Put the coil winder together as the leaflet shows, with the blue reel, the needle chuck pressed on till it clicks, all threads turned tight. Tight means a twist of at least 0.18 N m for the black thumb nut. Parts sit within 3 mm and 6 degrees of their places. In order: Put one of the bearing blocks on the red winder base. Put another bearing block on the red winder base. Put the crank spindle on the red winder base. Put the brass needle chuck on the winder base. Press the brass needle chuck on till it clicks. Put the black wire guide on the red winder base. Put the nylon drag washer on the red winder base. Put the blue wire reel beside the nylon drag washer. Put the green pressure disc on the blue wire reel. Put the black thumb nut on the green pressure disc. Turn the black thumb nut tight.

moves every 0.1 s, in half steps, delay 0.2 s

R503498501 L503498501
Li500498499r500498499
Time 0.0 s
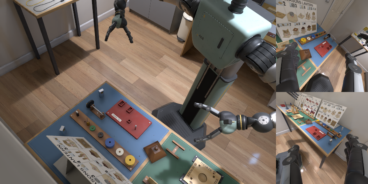C553 R489695489504539408403481488126t500425645i523574647m500574647r477574647e558669583 L581685349413545519500461592126t500576645i523426647m500426647r477426647e710679360

Li500490495r500490495
Li500486493r500486493
Li500480489r500480489
Li500485491r500485491
Li500487491r500487491
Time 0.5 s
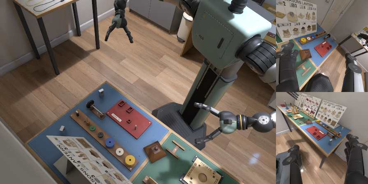C553 R489694489504539408403481488126t500425645i523574647m500574647r477574647e558669583 L581685349413545519500461592126t500576645i523416642m500426647r477416642e710679360

Li500491492r500491492
hold
hold
Ri500503499r500503499
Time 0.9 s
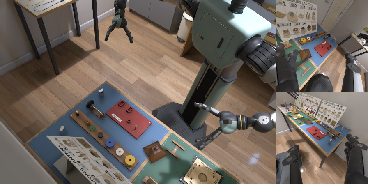C553 R489695489504539408403481488126t500425645i523574647m500574647r477574647e558669583 L581685349413545519500461592126t500576645i523400631m500426647r477400631e710679360

Ri500511495r500511495 Li500499500r500499500
Ri500517491r500517491 Li500500501r500500501
Ri500521487r500521487 Li500500501r500500501
Ri500517489r500517489
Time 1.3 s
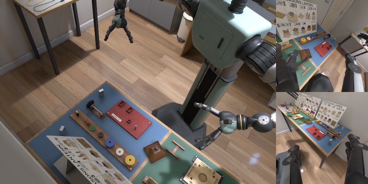C553 R489695489504539408403481488126t500425645i523580644m500574647r477580644e558669583 L581685349413545519500461592126t500576645i523397628m500426647r477397628e710679360

Ri500512492r500512492
Ri500508494r500508494 Li500499499r500499499
hold
hold
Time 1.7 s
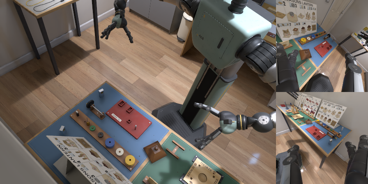C553 R489695489504539408403481488126t500424645i523600631m500574647r477600631e558669583 L581685349413545519500461592126t500576645i523399630m500426647r477399630e710679360

R503494501 L503496501
R503484501e500486500 L503486501e500486500
R502472499e500470500 L503472501e501472502
R503460501e500460500 L503460501e500460500
R503450501e500458500 L503450501e498456496
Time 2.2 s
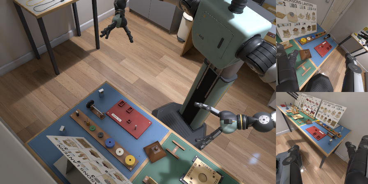C553 R489693489504539408403481488126t500424645i523602629m500574647r477602629e558668583 L581683349413545519500461592126t500576645i523399630m500426647r477399630e710678359

R503448501e500458500 L503448501e498456496
R503450501e500458500 L503450501e499456498
R503456501e500458500 L503456501e500458500
R502456499e500458500 L503458501e500458500
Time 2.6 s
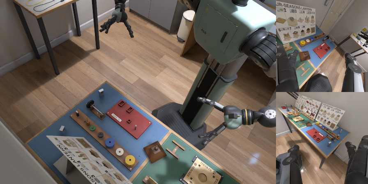C553 R489683489504539408403481488126t500424645i523602629m500574647r477602629e558659583 L581673349413545519500461592126t500576645i523399630m500426647r477399630e710669359

R503460501e500460500 L503460501e500460500
R503458501e500460500 L502460499e500460500
R503460501e500460500 L503460501e501460502
R503458501e500458500 L503458501e501460502
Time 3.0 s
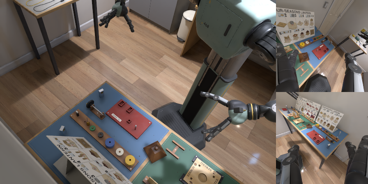C553 R489673489504539408403481488126t500424645i523602629m500574647r477602629e558648583 L581663349413545519500461592126t500576645i523399630m500426647r477399630e710658359

R503458501e500458500 L503458501e500460500
R503458501e500460500 L503458501e500460500
R503460501e500460500 L503460501e501460502
R503470501e500460500 L503470501e503462505
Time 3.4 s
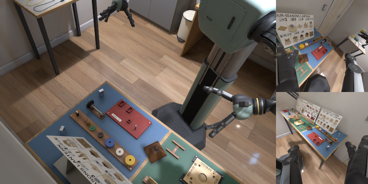C553 R489664489504539408403481488126t500424645i523603629m500574647r477603629e558639583 L581654349413545519500461592126t500576645i523399630m500426647r477399630e710649359

R503482501e500472500 L503484501e503476505
hold
hold
hold
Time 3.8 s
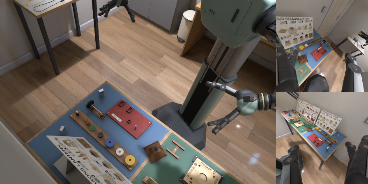C553 R489659489504539408403481488126t500424645i523603629m500574647r477603629e558633583 L581649350413545519500461592126t500576645i523399630m500426647r477399630e710643360

hold
hold
R494512497502506504500t500503500m500497500 L502500504513496500500t500497500m500504500
R484528491501514506500t500507500m500493500 L499502507529490498500t500493500m500507500
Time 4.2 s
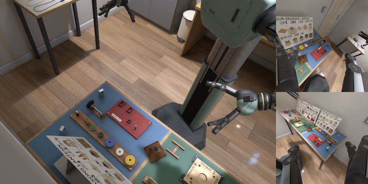C553 R489659489504539408403481488126t500424645i523603629m500574647r477603629e558633583 L581649349413545519500461592126t500576645i523399630m500426647r477399630e710643360

R470548482503524510500t500510500m500490500 L494504510549482494500t500490500m500510500
R457566476505534513500t500511500m500490500 L491508516569476492500t500489500m500510500
R452568471505542513500t500510500m500490500 L489510517579474491500t500490500m500510500
R453566469506546511500t500508500m500490500 L489510517583474489500t500492500m500511500
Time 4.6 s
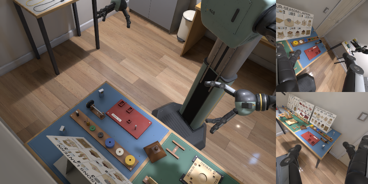C553 R482669485486541410403474503112t500434645i523603629m500563647r477603629e561640582 L580650352412540524488431571112t500566645i523399630m500437647r477399630e709646361

R457564464504550507500t500506499m500489499 L487508518585474488500t500494500m500511500
R462564459504558503500t500506499m500489499 L485508518585474488500t500494499m500511500
R470566450503568494500t500506500m500489500e538590440 L483508514585476485500t500494499m500511500
R481564444500572488500t500507500m500489500e536598421 L482506512585478485500t500493499m500511500
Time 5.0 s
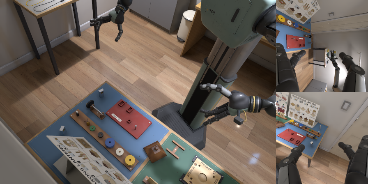C553 R472682479457542420410469532093t500442645i523603629m500552647r477603629e566651577 L577652355410533529473406521093t500558646i523399630m500448647r477399630e708650363

R496546455500558487500t500508500m500489501e530582422 L481506511583478484500t500492500m500511500
R507528467500540487500t500509500m500488500 L479508507584476483500t500491500m500512500
R507512485499520494500t500509500m500488500 L476508506584476483500t500491500m500512500
R504504498499506498500t500509500m500488500 L474508507584478483500t500491500m500512500
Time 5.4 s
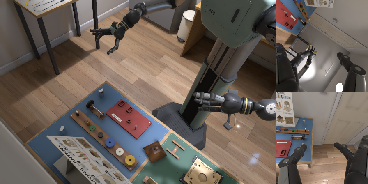C553 R468695469431548447431476568073t500449645i523603629m500540647r477603629e573670562 L572654358408524531464418456073t500551645i523399630m500460647r477399630e704656366

Rt500509500m500488500 L472508504584476483500t500491500m500512500
Rt500509500m500495500 L470510500584476483500t500491500m500506500
Rt500509500m500495500 L470512496583476484500t500490500m500506500
R502498499t500510500m500497500 L470514491583474484500t500489500
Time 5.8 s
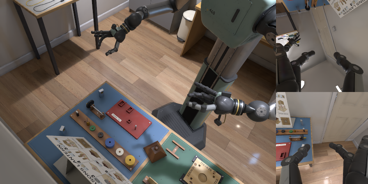C553 R468696468429550450434478572050t500458645i523603629m500526647r477603629e575673558 L565656358405516528468467411050t500542645i523399630m500474647r477399630e700664370

Rt500512500m500497500 L470516487583472484500t500488500
Rt500512500m500498500 L468516483584470486500
Rt500507498i500499501m500489497r500499501 L467518482584470486500t500494498i500500499m500511496r500500499
Rt500502500i500500499m500499500r500500499 L469522481585468488500t500499500i500499499m500500499r500499499
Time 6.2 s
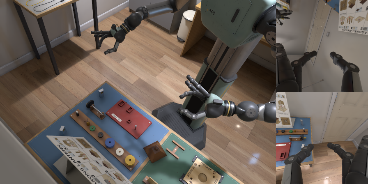C553 R468696468429550450434478572035t500469646i523603629m500522647r477603629e575673558 L558659355402513517487531406034t500530645i523399630m500478647r477399630e693672375

Rt500503499 L471526477581466490500t500497500m500498500
Rt500503500 L474526478578466492500t500495499i500498498m500504499r500498498
Ri500504497r500504497 L480524479573468492500t500488497i500501501m500515495r500501501
Ri500504496r500504496 L482522480563470495500t500498500i500497497m500498501r500497497
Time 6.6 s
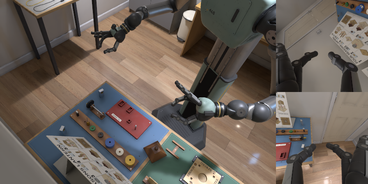C553 R468696468429550450434478572027t500475645i523600632m500520646r477600632e575673558 L551665350401515502511581442028t500526645i523400632m500480646r477400632e685679382

Rm500501500 L489520483548476496500
Ri500501499r500501499 L495512491529486498500
L500504496513492500500
L502500499i500497497r500497497
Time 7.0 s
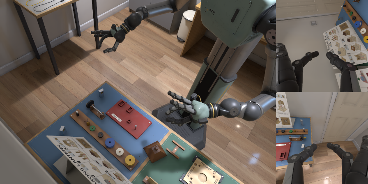C553 R468696468429550450434478572026t500477645i523603629m500521647r477603629e575673558 L547669345403520490522596484022t500522644i523401632m500482646r477401632e678684388

L503498501500500500500
hold
Li500497498r500497498
hold
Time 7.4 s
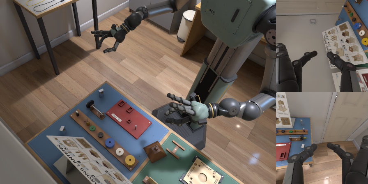C553 R468696468429550450434478572027t500477645i523603629m500521647r477603629e575673558 L547670345403521489522597488026t500523645i523401632m500479647r477401632e677684389

Li500496496r500496496
R503496501 Li500498498r500498498
L505496502
R505496502
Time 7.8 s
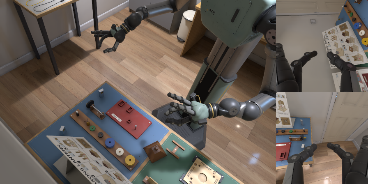C553 R468696468429550450434478572027t500477645i523603629m500521647r477603629e575673558 L547670345403521489522597488026t500523645i523398629m500479647r477398629e677684389

L503498501
R503498501
hold
B501498501
B505493505
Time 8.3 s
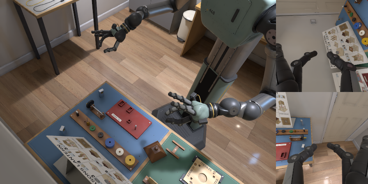C553 R469696468429550450434478572027t500477645i523603629m500521647r477603629e575673558 L547670345403521489522597488026t500523645i523398629m500479647r477398629e677684389

B511485510
B517476515
B523468519
B528462523
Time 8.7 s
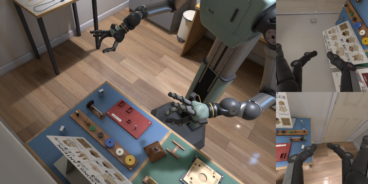C553 R466695467429549449433478571027t500477645i523603629m500521647r477603629e570673559 L547670345403521488522597488026t500523645i523398629m500479647r477398629e675684391

B532458527
B535453530
B538449532
B539448534
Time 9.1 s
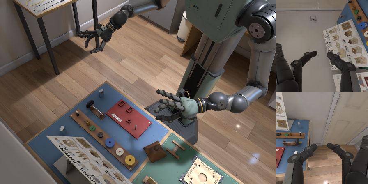C553 R444696462434550444428478565027t500477645i523603629m500521647r477603629e537673562 L534669348404521480523597490026t500523645i523398629m500479647r477398629e657684405

B541446535
B541445535
B540447533
B538449532
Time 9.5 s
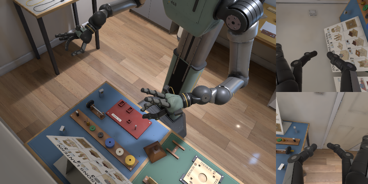C553 R418696454440550437421478558027t500477645i523603629m500521647r477603629e500673563 L520670349407521470524597492026t500523645i523398629m500479647r477398629e636684419

B535454530
B531458527
R506496499 B527464523
B521470519
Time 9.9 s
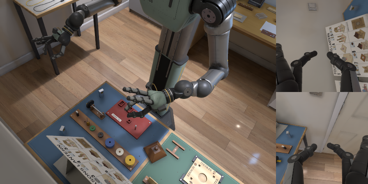C553 R397696444446550432417478551027t500477645i523603629m500522647r477603629e475673561 L507670349410521462525597494026t500523645i523398629m500479647r477398629e620684427

B516477515
B511485509
B505494504
hold
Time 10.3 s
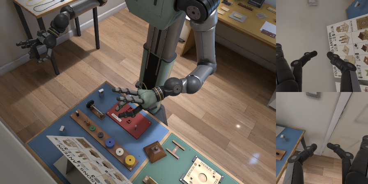C553 R383696436450550429414478545027t500477645i523603629m500522647r477603629e452673557 L498670348413521456526597496026t500523645i523398629m500479647r477398629e606684433

hold
hold
hold
hold
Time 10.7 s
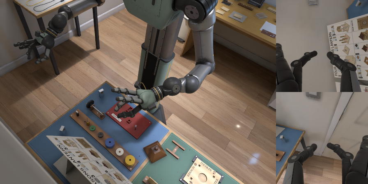C553 R383696436450550429413478545027t500477645i523603629m500522647r477603629e451673557 L499670348413521456525597496026t500523645i523398629m500479647r477398629e606684434

hold
hold
hold
Le510494492
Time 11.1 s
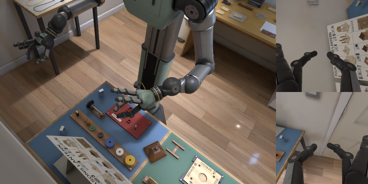C553 R382696436450550429413478545027t500477645i523603629m500522647r477603629e451673557 L498670348413521456525597496026t500523645i523398629m500479647r477398629e605684433

Le538480477
Le559468463
Le564460458
Le560454456
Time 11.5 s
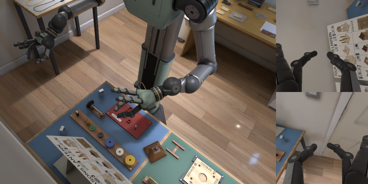C553 R382696436450550429413478545027t500477645i523603629m500522647r477603629e451673557 L498670348413521456525597496026t500523645i523398629m500479647r477398629e613680429

Le556452453
Le550450450
Le545446448
Le539444447
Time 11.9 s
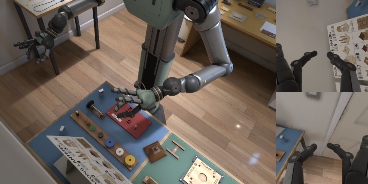C553 R382696436450550429413478545027t500477645i523603629m500522647r477603629e451673557 L498670348413521456525597496026t500523645i523398629m500479647r477398629e626670419

L503500501e535444447
Le528442446
Le522440445
L501498502e516440446
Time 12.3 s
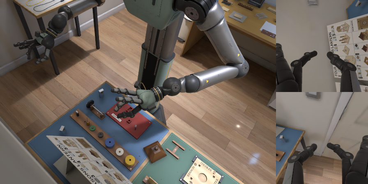C553 R382696436450550429413478545027t500477645i523603629m500522647r477603629e451673557 L498670348413521456525597496026t500523645i523398629m500479647r477398629e632660410

Le510440444
Le505442447
Le501448452
Le496450455
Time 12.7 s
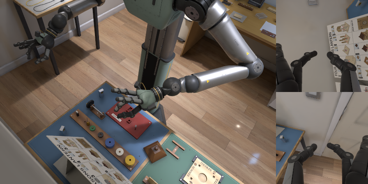C553 R382696436450550429413478545027t500477645i523603629m500522647r477603629e451673557 L498670347413521456525597496026t500523645i523398629m500479647r477398629e636647398

L499502507503498501500e494468469
L497508515507496501500
L492522532515494503500
L489538554526490506500
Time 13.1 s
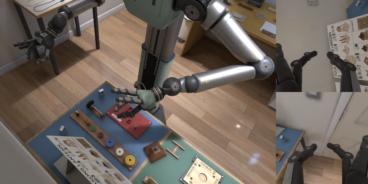C553 R382696435450550429413478545027t500477645i523603629m500522647r477603629e451673557 L498670348413521456525597497026t500523645i523398629m500479647r477398629e635637389

L482550571536486508500
L478564585546482509500
L475568591549480510500
L475570591549478510500
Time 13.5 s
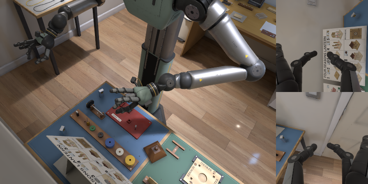C553 R383696436450550429413478545027t500477645i523603629m500522647r477603629e451673557 L496678358415527454521596518026t500523645i523398629m500479647r477398629e633648395

L474572594550478512500
L474572594550476512500
L475570591547474511500
L476570590544472510500e448550608
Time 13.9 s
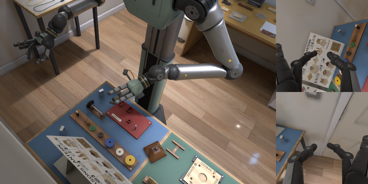C553 R382696436450550429413478545027t500477645i523603629m500522647r477603629e451673557 L489696380421539453505581558026t500523645i523398629m500479647r477398629e623672421

L476572593547470511500e448540608
L475572591545470512500
L476572590542468511500
L476570590542466511500
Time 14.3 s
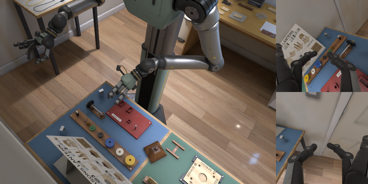C553 R382696436450550429413478545027t500477645i523603629m500522647r477603629e451673557 L485711397426548452487559580026t500523645i523398629m500479647r477398629e614680439

L475570591542466511500
L476570590540464510500
L478568585537466509500
L481558574533470510500e449490557
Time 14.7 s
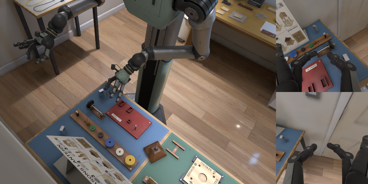C553 R382696436450550429413478545027t500477645i523603629m500522647r477603629e451673557 L478729419435559452458525587026t500523645i523398629m500479647r477398629e598682467

L486546558527476508500e462500523
L492530539519484506500e476508497
L495518521511492503500e486508487
L500508509504496500500e493504492
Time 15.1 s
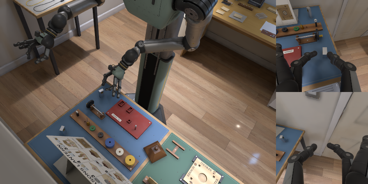C553 R382696436450550429413478545027t500477645i523603629m500522647r477603629e451673557 L474740433441565452440504580026t500523645i523398629m500479647r477398629e591681474

hold
hold
hold
hold
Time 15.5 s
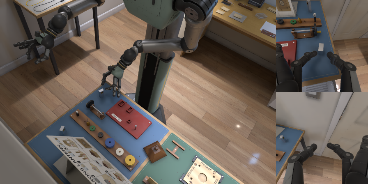C553 R382696436450550429413478545027t500477645i523603629m500522647r477603629e451673557 L474743436442567453437500578026t500523645i523398629m500479647r477398629e589682473

hold
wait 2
L500506496
L495514491
L492526486
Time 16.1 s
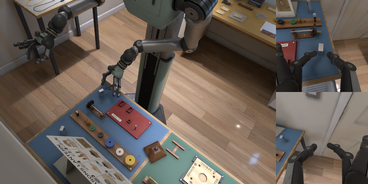C553 R382696436450550429413478545027t500477645i523603629m500522647r477603629e451673557 L473743436442567453437500578026t500523645i523398629m500479647r477398629e589682473

L489534481
L488534482
L485530485
L491520491
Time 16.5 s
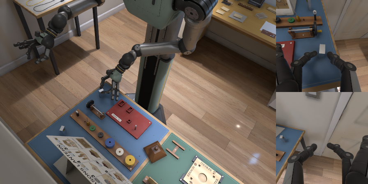C553 R382696436450550429413478545027t500477645i523603629m500522647r477603629e451673557 L471750432442567453437500578026t500523645i523398629m500479647r477398629e585684470

L497510495
hold
hold
hold
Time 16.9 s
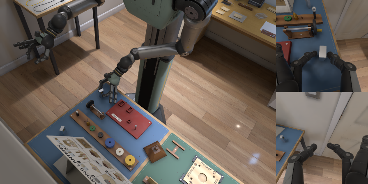C553 R382696436450550429413478545027t500477645i523603629m500522647r477603629e451673557 L469753430442567453437500578026t500523645i523398629m500479647r477398629e583685469

R509504491 Lt500497500m500503500
R516514480501498497500 Lt500496500m500505500
R528526464502496495500 Lt500496500
R539536447503494494500 Lt500496500m500505500
R548548433504492491500 Lt500496500m500505500
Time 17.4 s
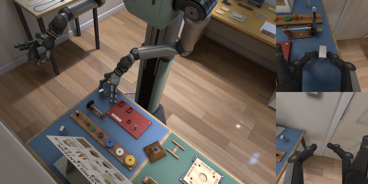C553 R384698434451550429413479544027t500477645i523603629m500522647r477603629e451674555 L469753431442567453437500578023t500521645i523398629m500481647r477398629e583685469

R556554424504492491500 Lt500496500m500505500
R558556423504492491500 Lt500496500m500505500
R555552426504490491500e504522441 Lt500496499i500501501m500508497r500501501
R535530456502494495500e498510467 Lt500486494i500505504m500523489r500505504e502508478
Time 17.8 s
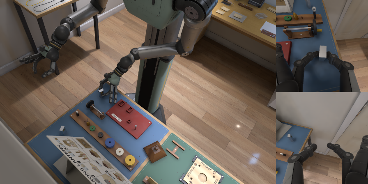C553 R393708420458555428410483539027t500477645i523603629m500522647r477603629e453681544 L469753431442567453437500578014t500517645i523398629m500486647r477398629e583685469

Re499504489 Lt500477488i500506505m500535478r500506505e502512462
R506500499 Lt500475486i500506505m500536476r500506505e503512460
R521518475501496497500 L503496501t500474487i500506505m500537476r500506505
R544542442502494492500 L503494501t500475487i500506505r500506505
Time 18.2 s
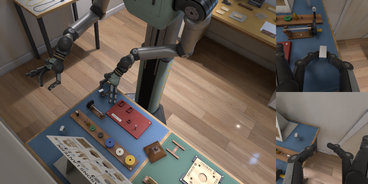C553 R401716409464558427407487535027t500477645i523603629m500522647r477603629e454684536 L469753430442567453437500578010t500515644i523402633m500488646r477402633e584687463

R555554422504492491500 L502484499i500507505r500507505
R558558418506490490500 L504474500i500507504r500507504
R559558420506490490500 L514458504500496500500
R558556423503492489500e506506424 L526442511500492500500i500505503r500505503e519492519
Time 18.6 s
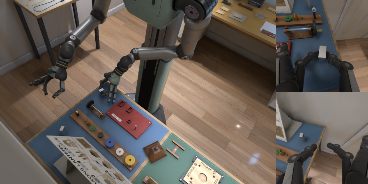C553 R410726396471562427405491530027t500477645i523603629m500522647r477603629e457687522 L469751430442567453437500578009t500515644i523409639m500488646r477409639e584687463

R553550430504492491500e505502429 L544428517502488499500i500507504r500507504
R546544438502492492500e506498435 L554418520502482499500
R537532455502494495500 L557420521500480500500e523484529
R523520471503498496500 L554428520500482500500e512498498
